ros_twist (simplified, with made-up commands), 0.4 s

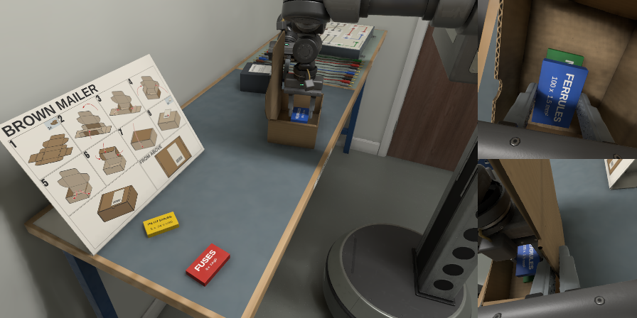R 548 -11 136, -9 82 -57, 99 11 0, 7. L 467 44 48, -1 1 -100, 100 8 -1, 51. Base. Camera 339 984 566, 27 -75 -60, -94 -33 -1

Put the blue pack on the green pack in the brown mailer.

right_twist: {linear: {x: 0.000, y: 0.000, z: 0.000}, angular: {x: 0.00, y: 0.00, z: 0.00}}
right_gripper: {position: 0.000}
left_twist: {linear: {x: -0.001, y: 0.000, z: -0.031}, angular: {x: 0.00, y: -0.01, z: 0.00}}
left_gripper: {position: 0.064}
cmd_vel: {linear: {x: 0.000, y: 0.000}, angular: {z: 0.000}}
